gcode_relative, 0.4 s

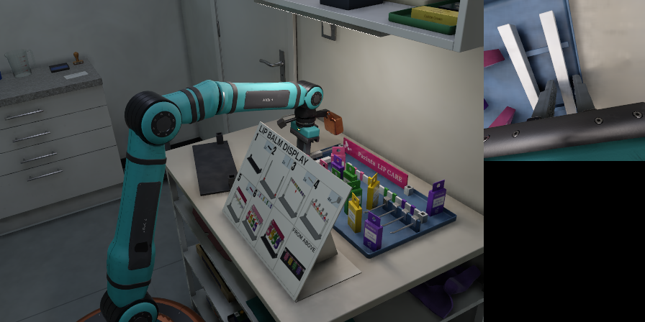R 774 28 33, -9 1 -100, 15 99 0, 27. Base. Camera -135 -1032 809, 46 74 -49, 82 -56 -8

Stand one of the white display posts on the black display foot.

G91 G1 X-0.2 Y0.2 Z-0.6 A0.0 B0.0 C0.0 S0.1
